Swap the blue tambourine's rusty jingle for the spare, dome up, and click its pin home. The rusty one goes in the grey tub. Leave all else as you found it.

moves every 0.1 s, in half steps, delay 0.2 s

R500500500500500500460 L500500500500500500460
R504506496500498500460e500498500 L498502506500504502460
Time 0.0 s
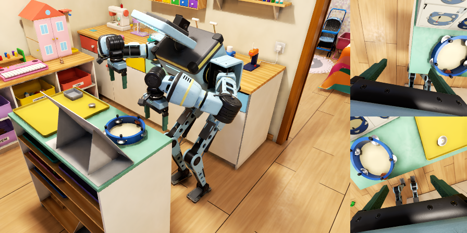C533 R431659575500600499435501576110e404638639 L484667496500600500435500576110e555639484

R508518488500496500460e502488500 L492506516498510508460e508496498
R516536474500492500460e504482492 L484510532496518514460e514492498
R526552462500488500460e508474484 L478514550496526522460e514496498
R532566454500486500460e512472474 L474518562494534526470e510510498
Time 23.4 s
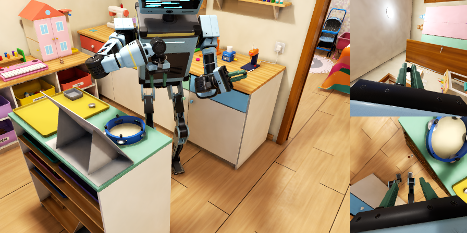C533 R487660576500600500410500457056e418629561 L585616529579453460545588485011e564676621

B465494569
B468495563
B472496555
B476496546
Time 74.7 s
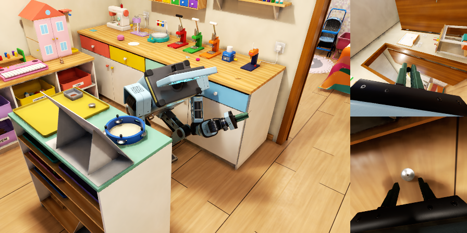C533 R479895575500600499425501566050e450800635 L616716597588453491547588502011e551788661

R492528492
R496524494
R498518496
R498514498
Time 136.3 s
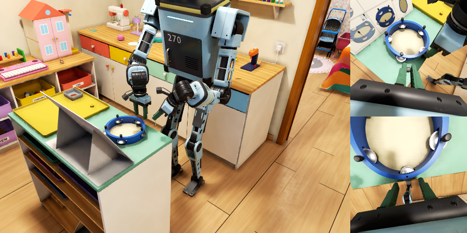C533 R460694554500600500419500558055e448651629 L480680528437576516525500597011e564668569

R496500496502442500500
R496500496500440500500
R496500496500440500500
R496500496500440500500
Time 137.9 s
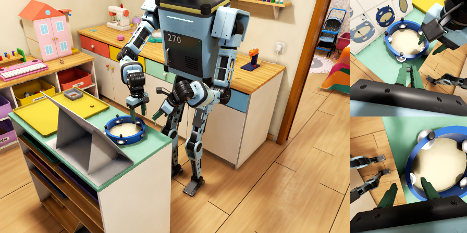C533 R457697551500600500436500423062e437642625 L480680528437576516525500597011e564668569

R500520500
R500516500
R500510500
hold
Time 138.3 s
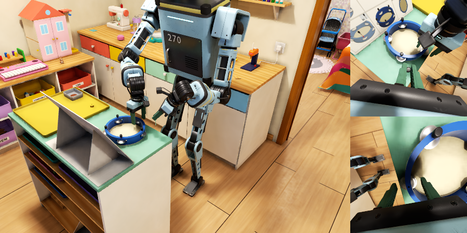C533 R457702551500600500436500423062e439643626 L480680528437576516525500597011e564668569

hold
hold
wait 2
R500500498500500500477
hold
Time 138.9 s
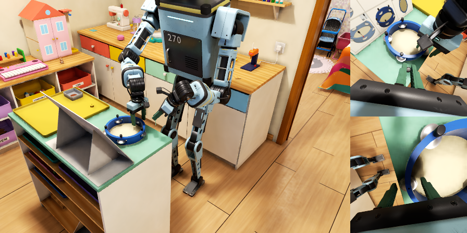C533 R457702551500600500436500423062e439643626 L480680528437576516525500597011e564668569

R500500500
hold
hold
hold
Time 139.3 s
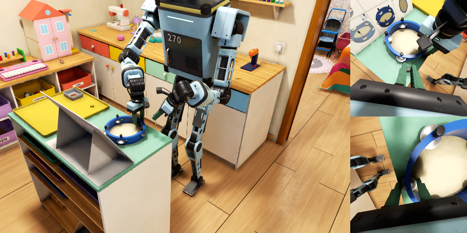C533 R457702551500600500436500423040e439643626 L480680528437576516525500597011e564668569

R500500500500500500514
hold
hold
hold
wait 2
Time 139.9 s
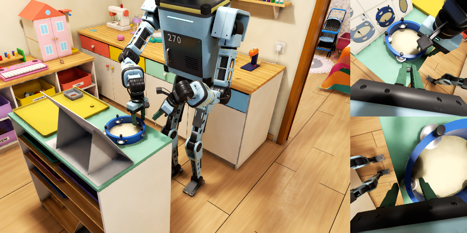C533 R457702551500600500436500423054e439643626 L480680528437576516525500597011e564668569

R500494500
R500488500
R500478500
R500470500
R496466504
R492466512
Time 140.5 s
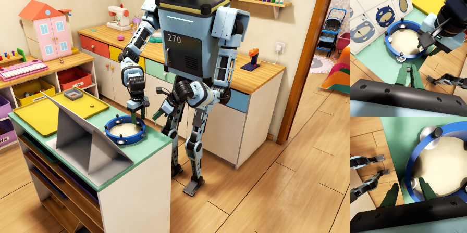C533 R457699551500600500436500423054e438642625 L480680528437576516525500597011e564668569

R484466530
R476468546 L496500504
R466474564 L484502516
R462476574e446502564 L472502528
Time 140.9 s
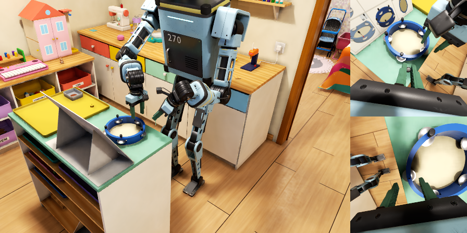C533 R455691556500600499436500423054e432642631 L480680528437576516525500597011e564668569

R460478574 L458502542
R464480568 L448502554
R474484550 L442504560
R482490532 L442504560e462502534
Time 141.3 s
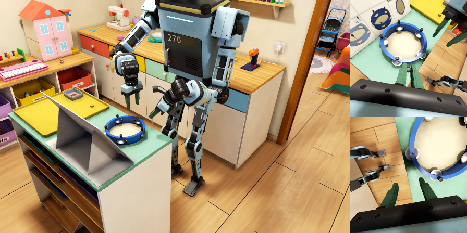C533 R446686571500600499436499423054e421642645 L472680535437576516525500597011e560669574

R492496516 L448506554
L456508546
R500500500 L468510530
L480512520
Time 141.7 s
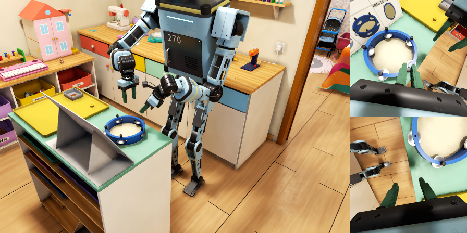C533 R443684577500600500436500423054e418642649 L461681547437576516525500597011e554669579

L490510510
L494506506
hold
hold
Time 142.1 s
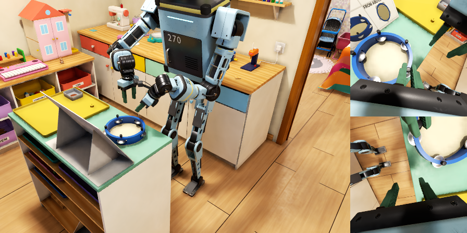C533 R443684577500600500436500423054e418642649 L456684552437576516525500597011e551669582

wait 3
L500502500
L500504500
L500508498
L502510498
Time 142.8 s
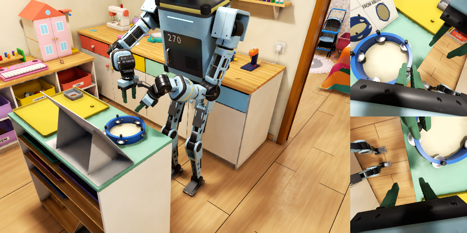C533 R443684577500600500436500423054e418642649 L456684552437576516525501597011e551669582

L502516500
L500522500
L500524500
L500524500
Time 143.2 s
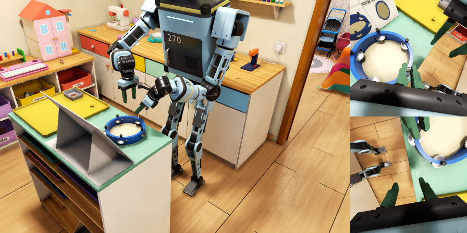C533 R443684577500600500436500423054e418642649 L456687552437576516525500597011e552669582

L500524500
L500526500
L500524500500500498500
L500524500
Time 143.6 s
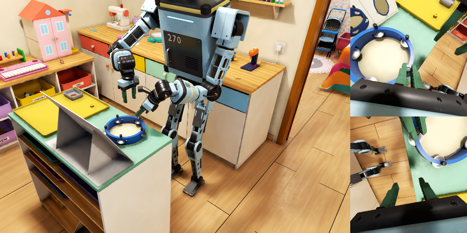C533 R443684577500600500436500423054e418642649 L456691552437576516525501597011e554670583

L500518500
L500512500
L500506500
L500504500
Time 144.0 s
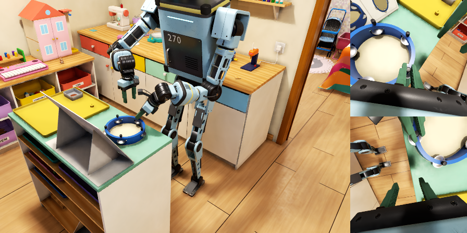C533 R443684577500600500436500423054e418642649 L456694552437576516525500597011e554670583

L500500500
L500496500
hold
L500494500
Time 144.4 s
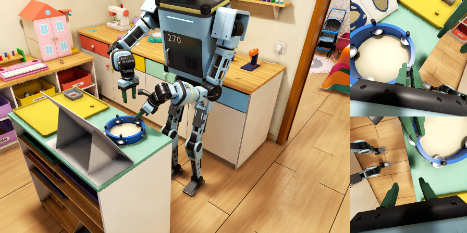C533 R443684577500600500436500423054e418642649 L456694552438577516525500597011e554670583

hold
hold
hold
L500502500
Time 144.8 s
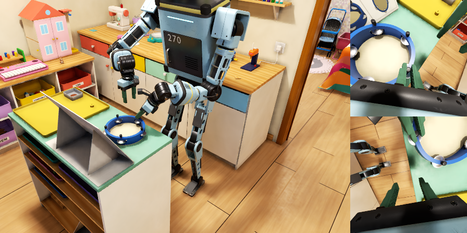C533 R443684577500600500436500423054e418642649 L456693552438577516525500597011e554670582

L500504500
L502508500
L502508500
Le496500506
L500504500500500498524
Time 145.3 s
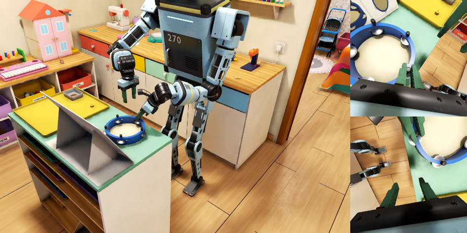C533 R443684577500600500436500423054e418642649 L456694552437576516525500597011e554670583

hold
L500502500
hold
L500496500
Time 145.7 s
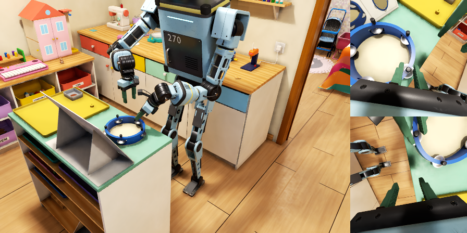C533 R443684577500600500436500423054e418642649 L456695552438577516525500597035e553670583

L504490498
L506482494
L514470490
L524456486500500500525
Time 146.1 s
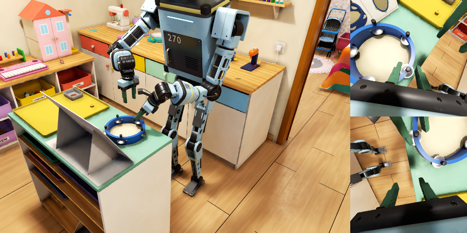C533 R443684577500600500436500423054e418642649 L457692551438577516525500597035e553670583

L542446480
L560444476
L568446476
L568448478e528502486
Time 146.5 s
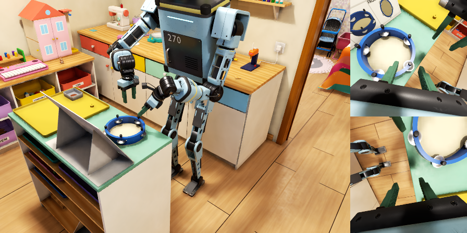C533 R443684577500600500436500423054e418642649 L466681547438577515525501597060e558670579

L554460482
R500500500 L536474488
L518488494
hold
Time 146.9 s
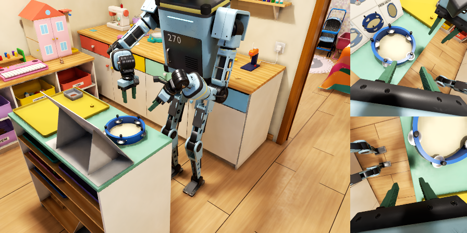C533 R443684577500600500436500423054e418642649 L477672543438577515525501597060e563670576

hold
hold
hold
hold
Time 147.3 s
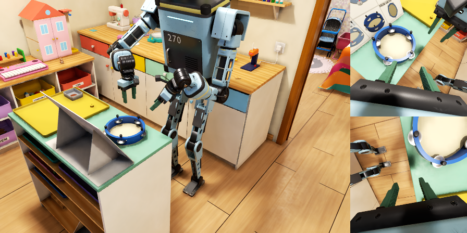C533 R443684577500600500436500423054e418642649 L478672543438577516525500597060e563670576

hold
hold
hold
hold
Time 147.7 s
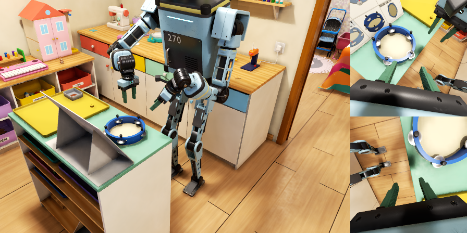C533 R443684577500600500436500423054e418642649 L478672543438577516525500597060e563670576

done
